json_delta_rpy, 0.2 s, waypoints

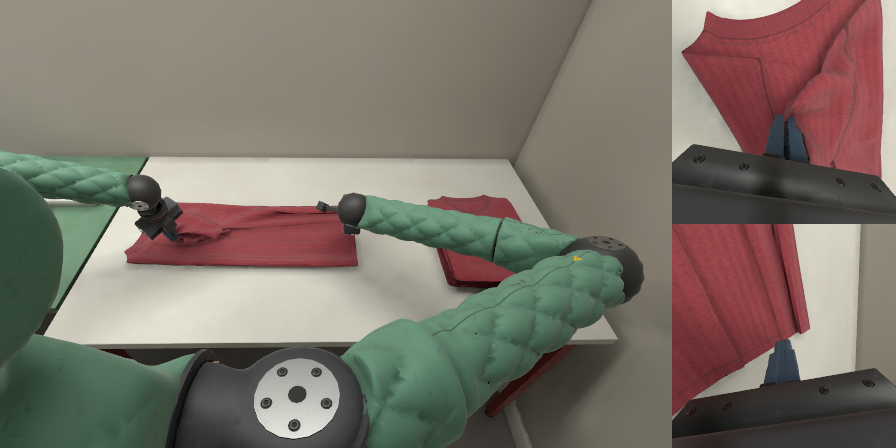R 757 -338 861, 64 0 -77, 77 1 64, 0. L 693 187 847, 20 0 -98, 81 -57 16, 4. Base. Camera -12 -269 1625, 70 -3 -72, -2 -100 2

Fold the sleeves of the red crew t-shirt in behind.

{"right": {"position": {"x": -0.1, "y": 0.0, "z": 0.1}}, "left": {"position": {"x": 2.9, "y": -2.3, "z": 9.3}, "grip": 0.00}, "base": {"forward": 0.1, "left": -0.2, "turn_left": 0.0}}
